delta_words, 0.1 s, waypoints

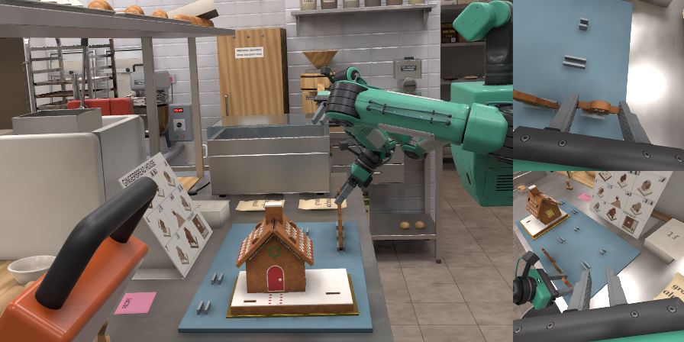R 191 254 2142, -53 58 -62, -76 0 65, 22. L 228 478 1978, -61 79 7, 10 0 99, 57. Base. Camera 582, -1 19 98, 100 5 0

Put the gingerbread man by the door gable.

R up 1 tipaway 0 open 1 L left 3 up 27 near 8 tipaway 0 close 10 B500500500
